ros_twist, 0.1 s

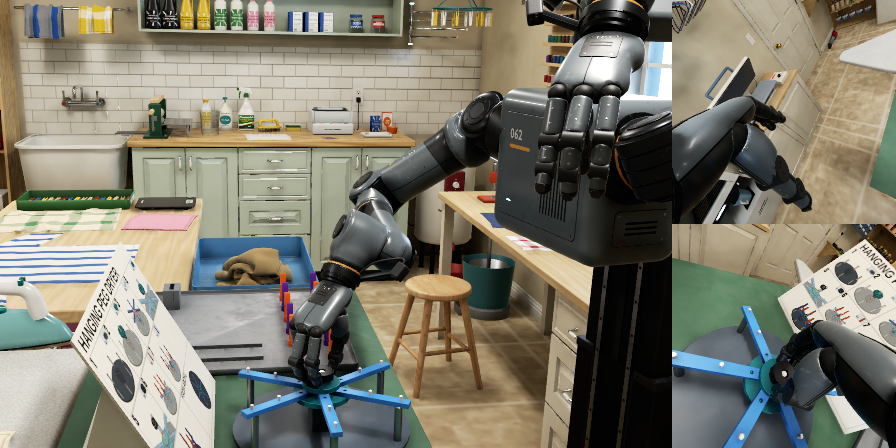R 471 -22 97, -2 1 -100, 86 51 -1, 29, tips 15 26 123, 26 71 125, 6 71 124, -13 41 58. L 361 397 481, -1 0 -100, -73 -69 0, 96, tips 17 13 122, 29 -106 123, 6 -107 125, -18 -107 121. Base. Camera 808 1005 605, -32 -92 -24, -95 32 2

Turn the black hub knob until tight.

right_twist: {linear: {x: 0.000, y: 0.000, z: 0.000}, angular: {x: 0.02, y: 0.02, z: -1.81}}
right_gripper: {position: 0.014}
right_thumb: {thumb_x: 0.000, thumb_y: 0.000, thumb_z: 0.000}
right_index: {index_x: 0.000, index_y: 0.000, index_z: 0.000}
right_middle: {middle_x: 0.000, middle_y: 0.000, middle_z: 0.000}
right_ring: {ring_x: 0.000, ring_y: 0.000, ring_z: 0.000}
left_twist: {linear: {x: 0.000, y: 0.000, z: 0.000}, angular: {x: 0.00, y: 0.00, z: 0.00}}
left_gripper: {position: 0.096}
left_thumb: {thumb_x: 0.000, thumb_y: 0.000, thumb_z: 0.000}
left_index: {index_x: 0.000, index_y: 0.000, index_z: 0.000}
left_middle: {middle_x: 0.000, middle_y: 0.000, middle_z: 0.000}
left_ring: {ring_x: 0.000, ring_y: 0.000, ring_z: 0.000}
cmd_vel: {linear: {x: 0.000, y: 0.000}, angular: {z: 0.00}}
